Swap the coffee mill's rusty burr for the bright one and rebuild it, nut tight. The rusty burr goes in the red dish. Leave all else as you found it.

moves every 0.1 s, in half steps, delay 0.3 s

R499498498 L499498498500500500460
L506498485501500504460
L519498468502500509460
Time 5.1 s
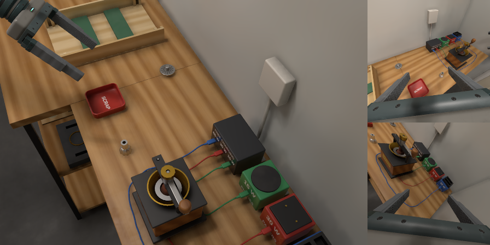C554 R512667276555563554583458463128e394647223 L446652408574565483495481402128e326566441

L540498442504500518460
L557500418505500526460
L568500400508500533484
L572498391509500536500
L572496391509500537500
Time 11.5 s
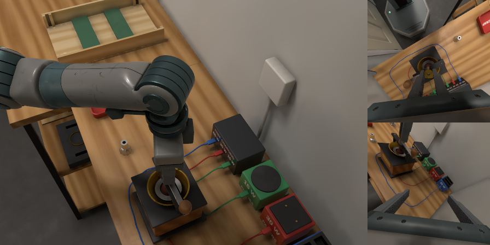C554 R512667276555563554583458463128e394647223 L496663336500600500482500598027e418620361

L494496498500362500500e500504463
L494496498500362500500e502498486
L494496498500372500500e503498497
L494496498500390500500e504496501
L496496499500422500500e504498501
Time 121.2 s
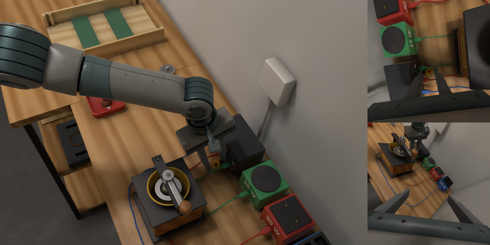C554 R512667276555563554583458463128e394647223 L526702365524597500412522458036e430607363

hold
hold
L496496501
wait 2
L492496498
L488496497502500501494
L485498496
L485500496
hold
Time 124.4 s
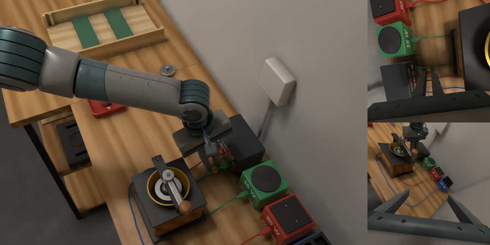C554 R512667276555563554583458463128e394647223 L524703364524597500412522458014e427610365

L492462508
L490450514
L476448529498502506500
L457456545496502514500e489488549
L435466568494502523500
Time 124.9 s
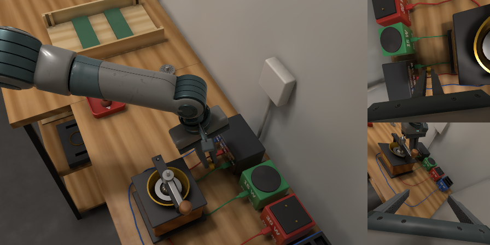C554 R512667276555563554583458463128e394647223 L522698365524597500412522458014e424613368

L416474581490502530500
L399482583488500538500
L387486574487500542500
L380496549486502544500
L374504525486502544500
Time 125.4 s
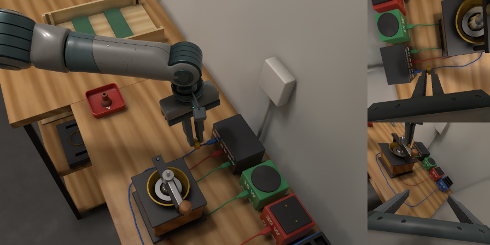C554 R512667276555563554583458463128e394647223 L511691377510599496410508458014e419611379

L370512499486502544500
L368518484486502546500
L368522474486502546500e488512497
L375526471486502544500
L399538475489500534500
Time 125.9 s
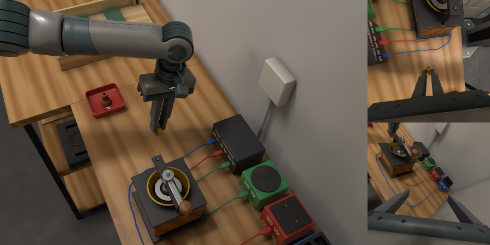C554 R512667276555563554583458463128e394647223 L485691385479597486412475460014e416610387

L430548482492500523500
L465544491
L485532496
L496516499
hold
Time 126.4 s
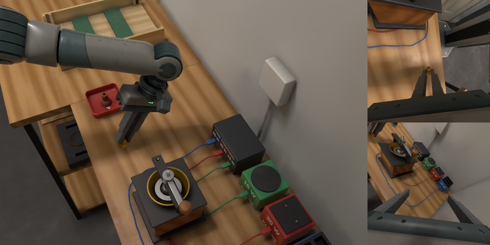C554 R512667276555563554583458463128e394647223 L463699381454586478422449464014e413614385

L498500499500500500500
hold
hold
hold
hold
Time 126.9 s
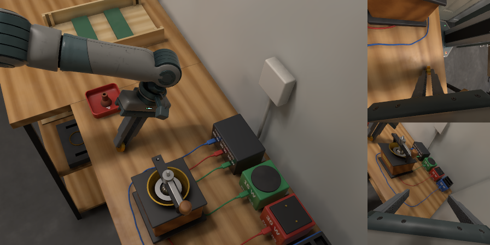C554 R512667276555563554583458463128e394647223 L462703380454586478422449464014e415614383

hold
L499498498
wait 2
L499498498500500500510
L499498498500500500506
hold
L498498499
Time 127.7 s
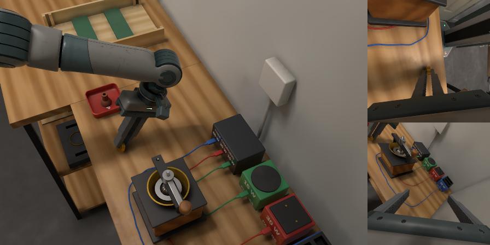C554 R512667276555563554583458463128e394647223 L462703380454586478422449464014e415613382

hold
L499494502
L503490503
L507484504
L509480504
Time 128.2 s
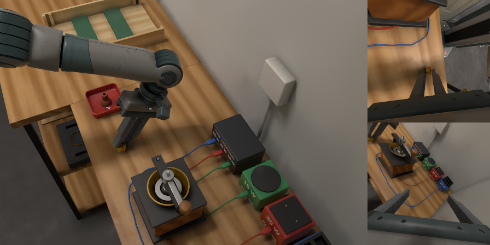C554 R512667276555563554583458463128e394647223 L463703380453586478422449464020e416613382

L511474505
L511472505501500498523
L508478502504500491500
L502488499508500484500
L497496495513500473500
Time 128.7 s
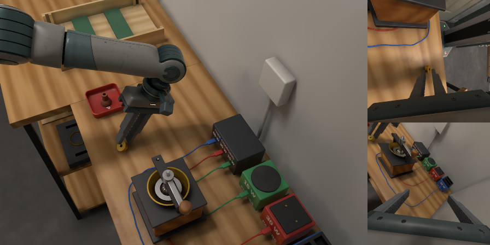C554 R512667276555563554583458463128e394647223 L465699381453586478422449464020e417612383

L496498493516500465500
L496498493518500461500
L498498493519500460500e407536531
L498496491517500461500
L498496491516500463500
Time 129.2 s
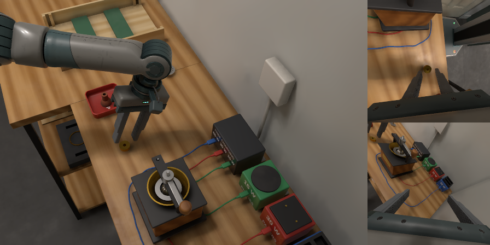C554 R512667276555563554583458464128e394647223 L466698381469594486415466461043e405618388

L498496493513500468500
L499496496511500476500
hold
hold
hold
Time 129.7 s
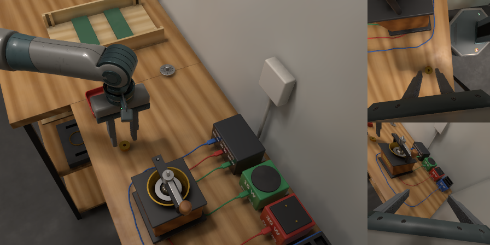C554 R512667276555563554583458463128e394647223 L465697380494600498409494458043e385625394

hold
hold
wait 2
L497520497
L495542497
L495550497
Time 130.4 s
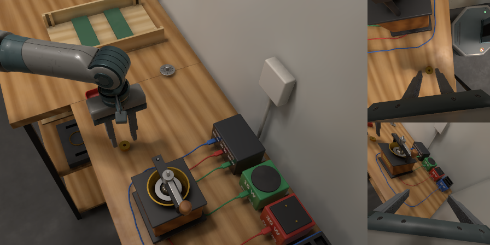C554 R512667276555563554583458463128e394647223 L466697380500600500409500458043e382626394

L497538497
L499520498501500498500
hold
L498502499
hold
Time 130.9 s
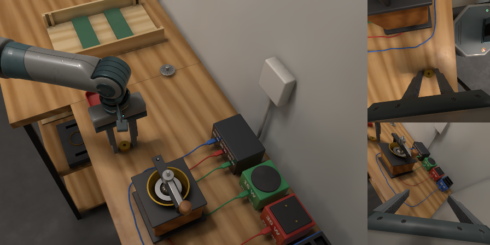C554 R512667276555563554583458463128e394647223 L465705379499600500409499458043e382628392

hold
L500498500500500500460
L500496500500500500460
L500496500500500500462
hold
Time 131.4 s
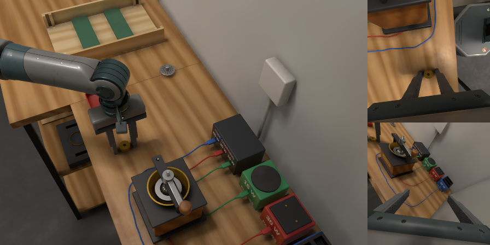C554 R512667276555563554583458463128e394647223 L465706379500600500409500458043e381628392

L499498498
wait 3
L498482499
L501464498
L507434489e510488515
L514414477500498500500e524486511
L528402458e542484499
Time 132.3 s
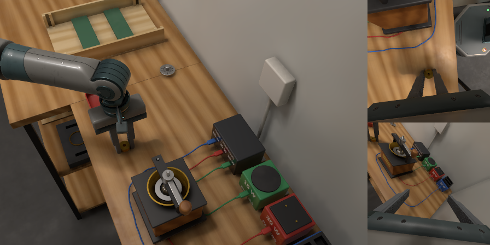C554 R512667276555563554583458463128e394647223 L465705379500600500409500458027e381628392

L538400442e556486484
L547400432500498500500e569486473
L548402430500496500500e575484468
L548402430
L548402430500496500500
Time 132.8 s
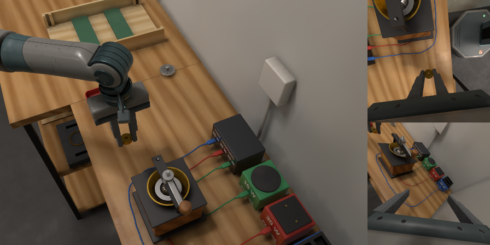C554 R512667276555563554583458463128e394647223 L469688373501600500410500457027e386626393

L548404430
L548406428500496500500e584466458
L551410425e589452470
L554420421500496500500e590448466
L557450418e581456451
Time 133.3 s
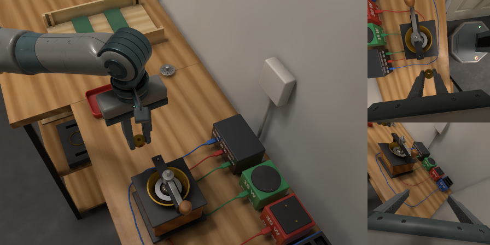C554 R512667276555563554583458463128e394647223 L480667358501600500411501455027e402622385

L557482418e566470437
L542516437500498500500e541488447
L525536461
L510532486
hold
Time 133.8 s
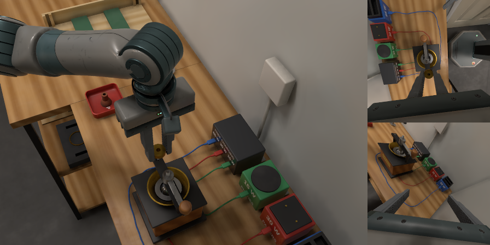C554 R512667276555563554583458463128e394647223 L491653343500600500412500453027e420613375

hold
hold
hold
hold
hold
